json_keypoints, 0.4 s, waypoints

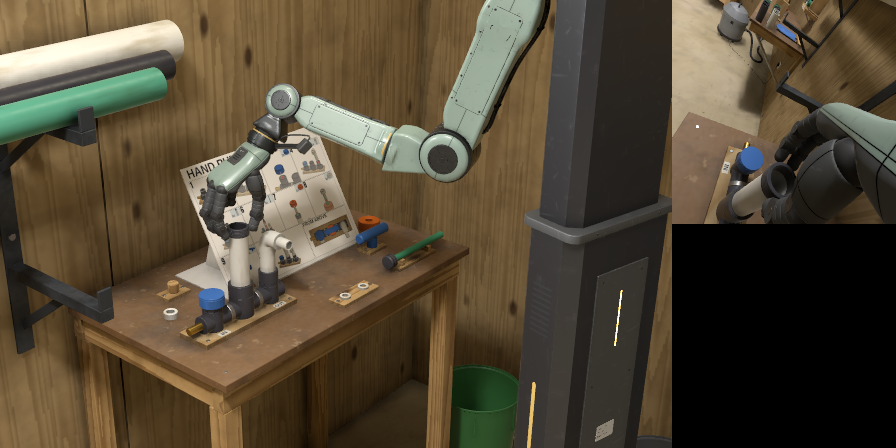R 468 373 988, 1 0 -100, 9 100 0, 46, tips 19 23 149, 31 89 150, 8 88 150, -13 49 79. Base. Camera -1163 1301 1801, 75 -53 -40, -58 -81 0
{"arm": {"points": [467.0, 372.9, 1108.5, 465.0, 340.1, 988.4, 471.0, 406.1, 988.6], "thumb": [19.5, 23.1, 148.8], "index": [30.9, 88.5, 149.7], "middle": [8.4, 88.4, 149.7], "ring": [-13.3, 48.8, 79.4]}, "base": [0.0, 0.0, 0.000]}

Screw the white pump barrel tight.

{"arm": {"points": [467.2, 372.6, 1108.2, 485.1, 344.8, 988.2, 448.9, 400.2, 988.2], "thumb": [19.6, 23.2, 148.8], "index": [30.8, 87.7, 149.6], "middle": [8.4, 88.3, 149.7], "ring": [-13.4, 49.2, 78.8]}}
